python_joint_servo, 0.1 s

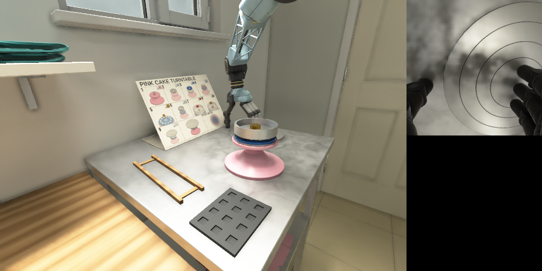R joints -5 77 -43 58 43 67 136, 873 -219 35, -13 -2 -99, -97 -18 13, 125, tips 0 -76 177, 30 72 178, 0 72 179, -30 72 178. Torso joints 634. Base. Camera 311 463 315, 73 -58 -35, -63 -77 -4
arm.servo_j([-0.079, 1.343, -0.749, 1.007, 0.754, 1.162, 2.368])
arm.gripper.move(0.125)
arm.move_thumb(0.000, -0.076, 0.177)
arm.move_index(0.030, 0.072, 0.178)
arm.move_middle(0.000, 0.072, 0.179)
arm.move_ring(-0.030, 0.072, 0.178)
torso.move(0.634)
base.move(0.000, 0.000, 0.000)

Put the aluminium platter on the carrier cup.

arm.servo_j([-0.081, 1.341, -0.749, 1.009, 0.754, 1.160, 2.367])
arm.gripper.move(0.123)
arm.move_thumb(0.000, -0.074, 0.176)
arm.move_index(0.030, 0.070, 0.178)
arm.move_middle(0.000, 0.071, 0.179)
arm.move_ring(-0.030, 0.070, 0.178)
